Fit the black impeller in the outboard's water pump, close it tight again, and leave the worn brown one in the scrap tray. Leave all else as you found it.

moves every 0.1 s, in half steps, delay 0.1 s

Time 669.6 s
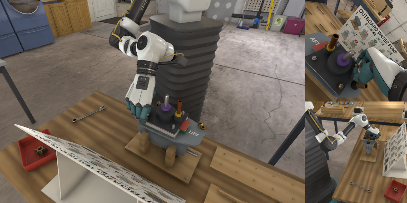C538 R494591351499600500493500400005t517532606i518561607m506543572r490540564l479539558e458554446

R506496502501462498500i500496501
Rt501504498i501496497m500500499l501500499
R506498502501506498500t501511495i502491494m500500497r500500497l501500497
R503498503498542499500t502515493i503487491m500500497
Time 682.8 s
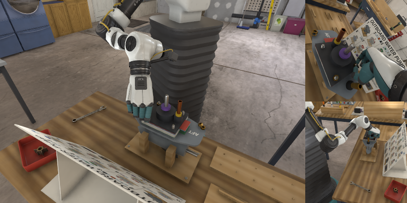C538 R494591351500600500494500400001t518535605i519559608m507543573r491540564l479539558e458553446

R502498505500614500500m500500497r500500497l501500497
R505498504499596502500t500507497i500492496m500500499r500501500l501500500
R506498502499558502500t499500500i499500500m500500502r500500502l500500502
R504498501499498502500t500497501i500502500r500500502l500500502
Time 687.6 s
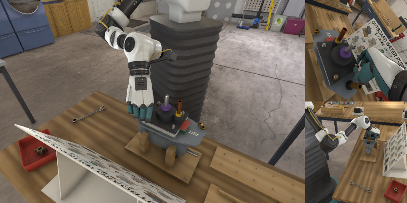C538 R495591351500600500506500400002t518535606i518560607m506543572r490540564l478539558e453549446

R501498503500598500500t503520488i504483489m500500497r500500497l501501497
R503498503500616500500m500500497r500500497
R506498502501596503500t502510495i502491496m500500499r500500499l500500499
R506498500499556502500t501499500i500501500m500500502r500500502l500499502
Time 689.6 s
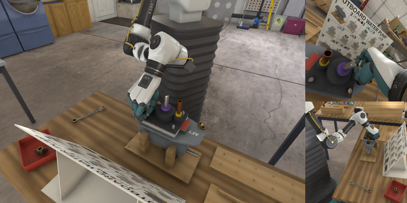C538 R495591351500600500441500419003t516534605i518560608m506543571r490540563l479539557e480566444

R499498497500404500500l500500501
R500498500500388500500t500499500
R501496503500408500500i500502500
R504496501500446500500t500500499i500501501
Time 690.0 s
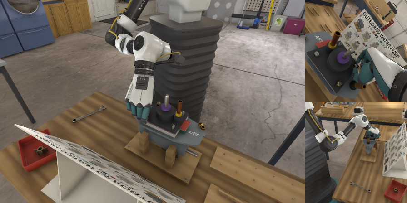C538 R494591351499600500493500400006t517532606i518562607m506543571r490540563l479539557e462557446

Rt500501500i500501501
Rt500501500
Ri499501500
hold
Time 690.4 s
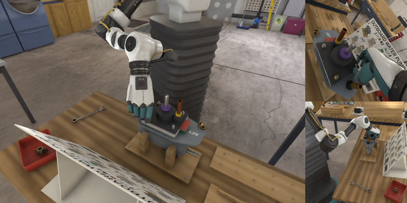C538 R495591351500600500508500400006t517532606i518563608m506543571r490540563l479539557e453549446

Ri500501500
R500498500500498500500t500504501i500495500m500500504r500500503l500500502
R502498501500496500500
hold
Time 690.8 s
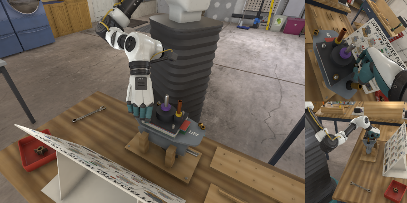C538 R495591351500600500509500400002t517535607i518560608m507543574r490540566l478539559e453548446

Rt500497500i500499500
R502500501500524500500t501505496i501493496m500500498r500500499l500500499
R501500503500562500500t502513492i503486492m500500497r500500497l501500497
R503498503500598500500t503519489i504482488m500500497
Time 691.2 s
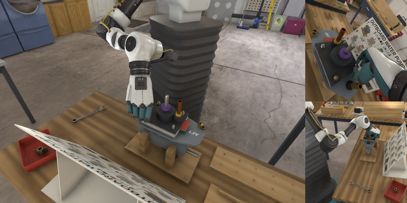C538 R494591351500600500494500400001t517535606i519559607m507543573r490540565l479539558e458553446

R502498505500614500500t503518489m500500497r500500497l501501497
R505498504500596500500t502510495i501490495m500500499r500500499l500501500
R503498503499558502500t501500500i500500499m500500502r500500502l500500502
R502500501501500503500t502497501i500502500m500500502r500500502l500500502
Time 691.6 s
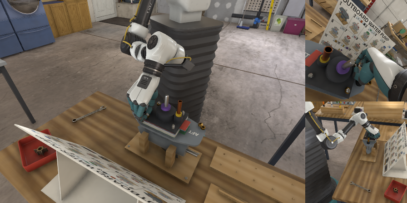C538 R495591351500600500440500420002t515535606i519559608m507543571r491540563l479540557e481566444

R500500500499442502500t502496500i499503500l500499501
R498498499500404500500
R500498500500388500500
R502496501501406498500t501500500i500496500m500500502r500500502l500500502
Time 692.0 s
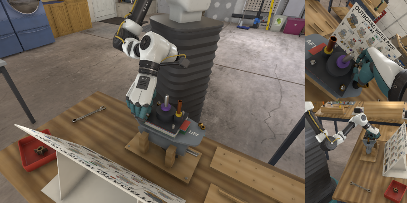C538 R494591351499600500485500401007t517531606i518562607m507543572r491540564l479539558e462556446

R506496502501442498500i500496501
Ri500496500
R506498500500496500500t500504498i500497498r499500500
R506500502500524500500t501512495i502490494m500500498r499500497l500501498
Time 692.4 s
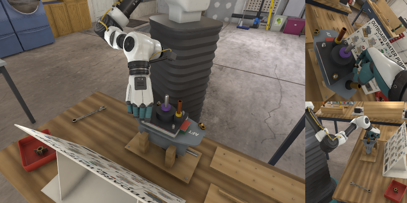C538 R495591351500600500510500400004t518532606i518559608m507543574r490540566l479539560e452548446

R503498503500564500500t502518491i504484490m500500497r500500497l501500497
R502498505500598500500t503518490i504483489m500500497r500500497l501501497
R502498505499614502500t503519489i504482488m500500497r500500497l501501497
R505498504499596502500t502510495i502490495m500500499r500500499l500500499
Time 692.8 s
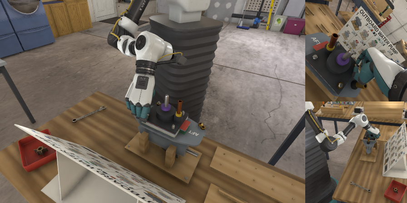C538 R494591351500600500468500405001t516535605i518559607m507543571r490540563l479540557e464558446

R506500502499558502500t501500500i500499500m500500502r500500502l500500502
R502500501500500500500t502497500i499502500r500500502l500500502
R500500500500442500500t503496499i500503499l500500501
R498500499500404500500
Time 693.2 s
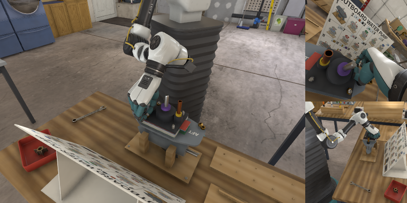C538 R495591351500600500451500413004t516533605i518561607m507543572r490540564l479540558e476564445

R500498500500388500500i500501500
R504496501500408500500t500501501
R506496502500448500500t500501500
R506496500t500501500
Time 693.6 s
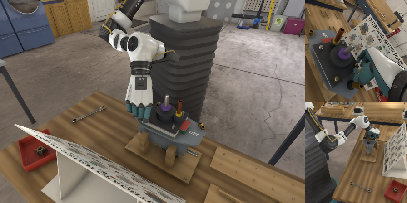C538 R494591351499600500507500400006t517532605i518562607m507543572r490540564l478540557e454550446

hold
hold
Ri499501500r500500501l500500501
Rt500499501m500500501
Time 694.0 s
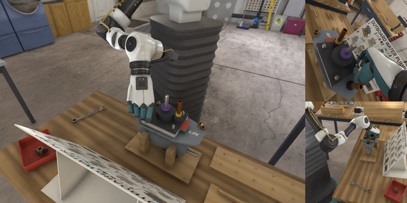C538 R495591351500600500508500400005t517532605i518562607m507543572r490540564l478540557e453549446

R499498502500498500500t501504501i501496500m499500502r500500502l501499502
R502498501500496500500
R502498501500496500500i500496501
Rt500501499i500497499
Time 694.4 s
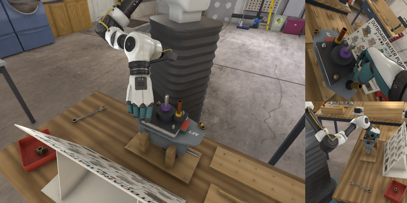C538 R495591351500600500509500400002t517534606i519560608m506543574r490540566l479539560e453548446

R502500501500522500500t501509495i502491495m500500498r500501498l500501498
R501500503500562500500t502516490i503484489m501500497r500500497l500500497
R503500503500598500500t503518489i504483488m501500497r500500497l501500497
R505498504500616500500t503519489i503481488m500500497r500500497l501500497
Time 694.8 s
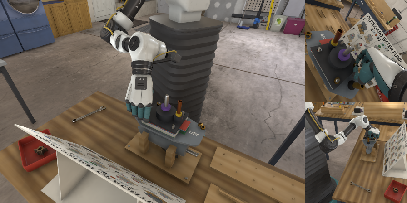C538 R494591351500600500478500403001t516535605i520559607m507543571r490540563l479539557e464558447

R505498504502596501500t502510495i501490495m500500499r500500499l500501500
R506500502501558503500t502500500i501499500m500500502r500500502l500500501
R504500501501500503500t503497500i501502500m500500502r500500502
R503500499500442500500t503496501i500503500l500500501
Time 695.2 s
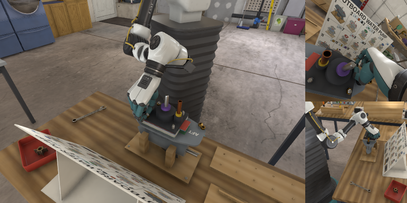C538 R495591351500600500439500421002t515535606i519559608m507543571r490540563l479539557e481566444

R500498500500402500500
R500498500500386500500t501499500
R502498501500406500500i499496501m500500503r500500502l500500502
R504498501499444497500
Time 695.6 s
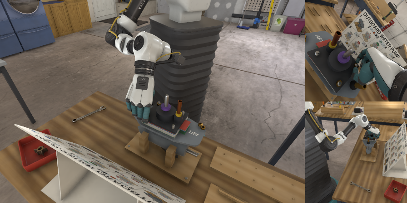C538 R494591351499600500494500400005t517532606i519561607m506543572r490540564l479539558e462556446

R504498501501478498500i499496500
R506500502500496500500t500504499i500497498m500501500
R504500501500524500500t501512495i502490494m500500497r500501498l500500498
R503500503500564500500t502519490i503484489r500500497l501500497
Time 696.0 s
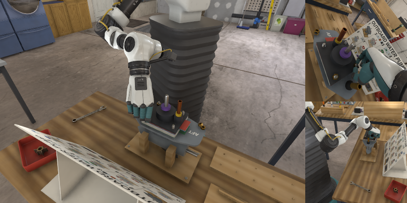C538 R495591351500600500506500400002t517534606i518559607m507544573r490540565l478539559e454549446

R502498505500598500500t503519489i504483489m500500497
R503498503500614500500t503519489i503482489m500500497r500500497l501501498
R505498504500596500500t502510495i501490495m500500499r500500499l500500499
R505500504499558502500t502500500i500499500m500500502r500500501l500500501
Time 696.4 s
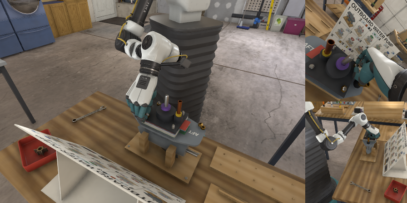C538 R495591351501600500452500412001t514535606i519559608m507543570r490540562l479540556e472562446

R501500503501500503500t503497501i500502499
R500500500502444501500t504496500i500503499l500500501
R500498500500404500500t502497500
R500498500500388500500
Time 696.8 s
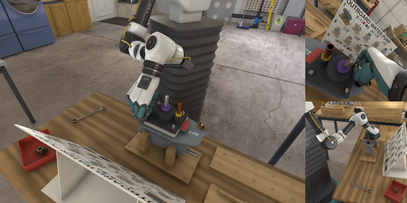C538 R495591351500600500466500406006t517532606i519561607m507543572r491540563l479540557e469561446

R502498501500406500500t500499500
R504496501501446498500
hold
Rt499500500i499500501
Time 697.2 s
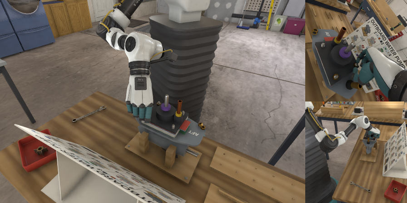C538 R494591351500600500508500400007t517531606i519562607m507543572r491540563l479540557e454549446

Rt499501500
Rt500501500
hold
R500488500497500501500t500499500i500502500
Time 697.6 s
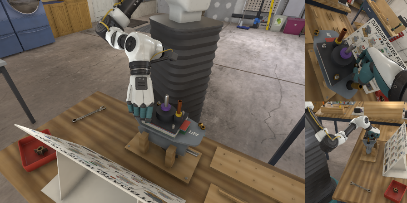C538 R495591351500600500508500400006t517532606i518562608m507543572r491540563l479540557e453549446

R503468499497500503500
R513440492487504506500i500503500r500500501l500500501
R527416482478510509500t501498500m500500501r500500502l500500502
R545406475468518508500
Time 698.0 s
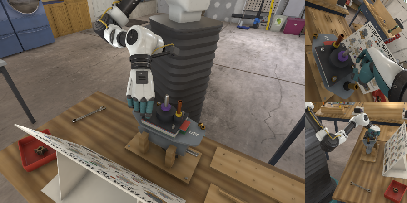C538 R496582349497600493506493400009t517530606i518565608m507543572r491540564l479540558e453548445

R553408474466524501500m500500502
R562428481468526493500i499500500r500500501
R566452487475526485500
R579482493484528480500
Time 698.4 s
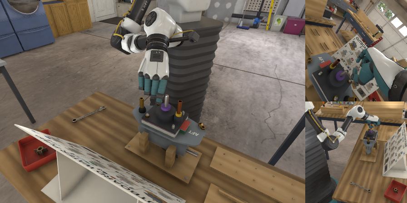C538 R507568344497596474489474404010t518529606i517565608m507543574r491540566l479540559e474563443

R594508498491532476500
R608534506500534481500
R614554512506532487500
R604568512513526498500
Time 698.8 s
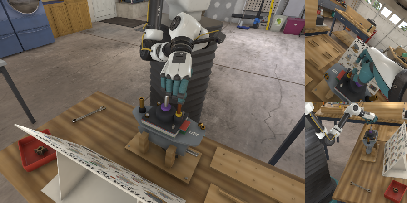C538 R526573345503596472466475409010t518529606i517565608m507543574r491540566l479540559e508572447

R580578513514520509500
R552576509514514515500
R529570508511510517500
R513550505508506513500
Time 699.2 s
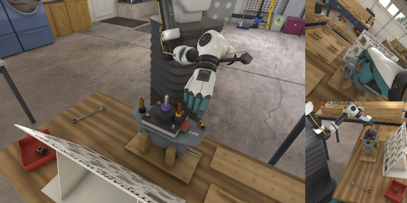C538 R537588346494598481458480412010t518529606i517565608m507543574r491540566l479540559e525571450

R505526504
hold
hold
hold
hold
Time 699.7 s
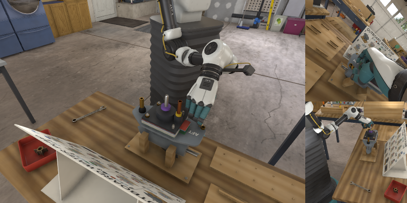C538 R538591347490598482458480412010t518529606i517565608m507543574r491540566l479540559e526571450

hold
R501496503
hold
hold
hold
R501496503
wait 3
R501498503497496503500
R501500503496492505500
R501502503495492507500
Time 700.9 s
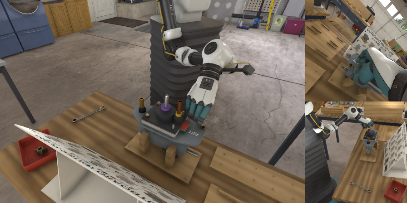C538 R537591347489598481460478411010t518529606i517565608m507543574r491540566l479540559e526571451

R499502502495492507500
R499504502495492509500
R499504502495490509500
R501502503493490508500
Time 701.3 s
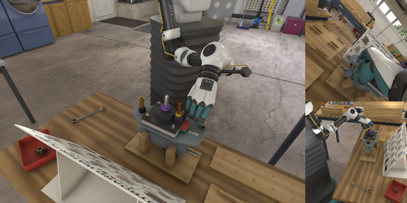C538 R537592347485596478466474410010t518529606i517565608m507543574r491540566l479540559e525572453

R501502503494490506500
R501502503494492506500
R499504502495492507500
R499506502495494507500
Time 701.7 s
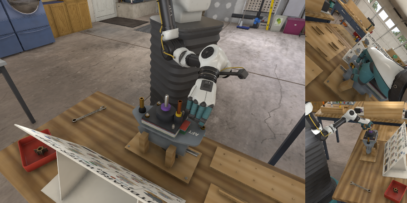C538 R537593346483595473472469409010t518529606i517565608m507543574r491540566l479540559e524572455

R499510502498494506500
R501512503
R501512503
hold
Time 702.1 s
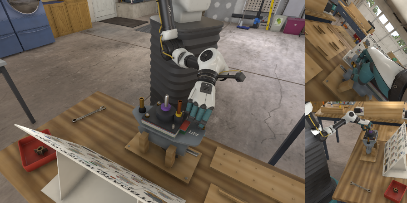C538 R537596346481594472476468408010t518529606i517565608m507543574r491540566l479540559e523573456

hold
R502498501
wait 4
R501498503
hold
Rt500504500i501495500
hold
Ri501495500
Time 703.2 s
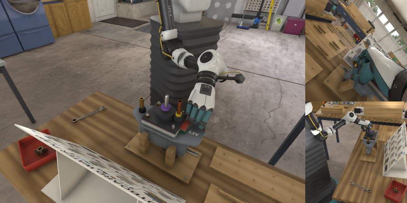C538 R537597346481594472476468408008t518531606i518563608m507543574r491540566l479540559e523573456

Rt500498500i500495500
Ri500495500
Ri501495500
Ri501495500
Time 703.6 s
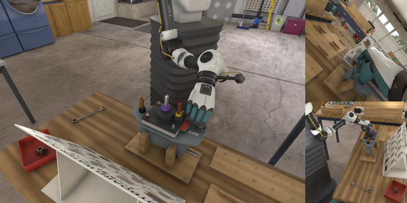C538 R537597346481594472476468409005t518530606i518557608m507543574r491540566l479540559e523573456

Ri500499500
Rt500503499i500499498m500500499
Rt500506498i500497497m500500497r500500497l500500498
Rl501500497
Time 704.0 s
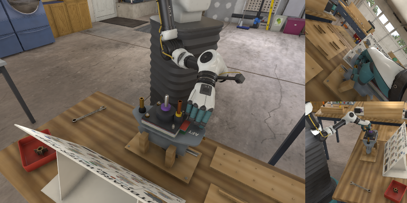C538 R537597346481594472476468408005t518529606i519555608m507543574r491540566l479540559e523573456

Ri501495498m500500497r500500497
Rm500500497r499500497l501501498
Rm500500497l500500498
Rm500500497r500500497l500500498
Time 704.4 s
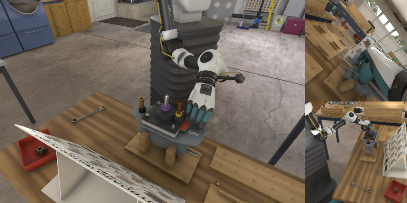C538 R537597347481594472476468408002t518532606i519556608m507544570r490540562l479540556e523573456

hold
Rm500500497r500501497l500501498
hold
Rm500500497r500501498l500501498
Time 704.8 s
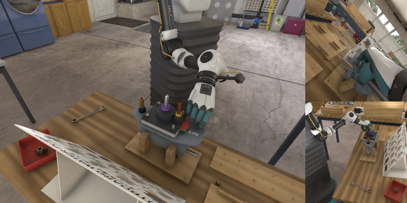C538 R537597347481594472476468408002t518532606i519556608m507544565r490541558l478541553e523573456

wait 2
Rm500501499r499501499l500501499
R500494500
R500486500
R500478500m500501499r500502499
R500474500
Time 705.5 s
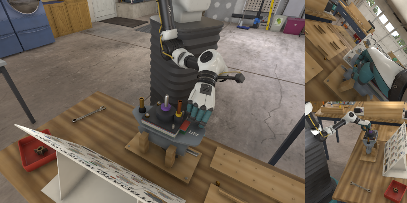C538 R537596346481594472476468409003t518533606i519556608m507545563r490542556l478542551e523573456

R501480503
R501488503
hold
hold
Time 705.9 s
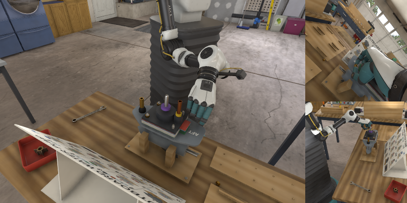C538 R537593346481594472476468408003t518533606i519556608m507545562r490543556l478542551e524573455

hold
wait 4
R499484504499488504500
R494472504500474506500
R486460510502454513500
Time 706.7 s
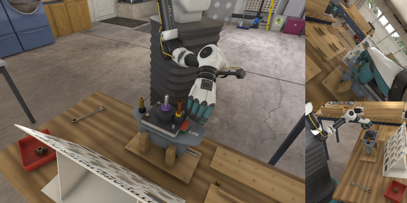C538 R536591346481594470483467407003t518533606i519556608m507545562r490543556l478542551e522573456

R480458514502440520500
R474462521500430525500
R471468524498428529500
R471478524500428532500
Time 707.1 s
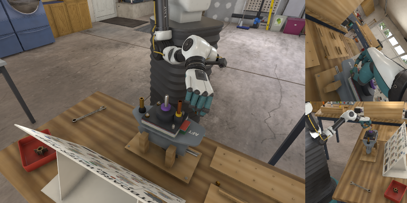C538 R532585349482592464521468408003t518533606i519556608m507545562r490543556l478542551e513575458

R471488522502428532500
R473500518502432532500
R475508512502438530500
R482512509502454524500
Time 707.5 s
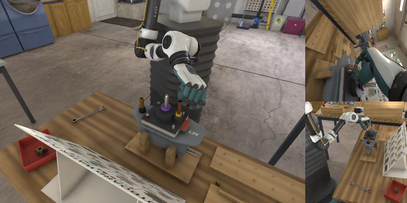C538 R526583352481588456565478428003t518533606i519556608m507545562r490543556l478542551e492573458

R490514505503470516500t499501499
R499508504502486507500
R502504501
hold
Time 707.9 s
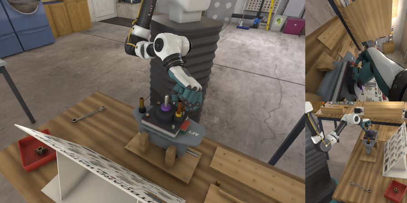C538 R524586353481586453579486441003t518532606i519556608m507545562r490543556l478542551e481569456

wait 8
R502498501
hold
hold
R503500499499500502500
R503504497
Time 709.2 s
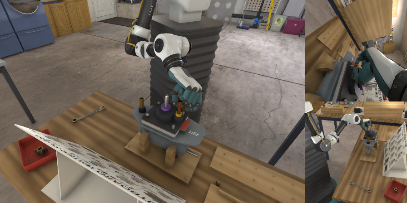C538 R524586353481586453579486441003t517532606i519556608m507545562r490543556l478542551e481569456

R503506497499500502500
R501504498499500502500
R500502500
R501502503
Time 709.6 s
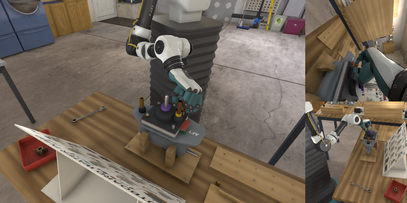C538 R524587352480586453579486441003t517532606i519556608m507545562r490543556l478542551e482570456

R501502503
hold
R502500501
R502502501
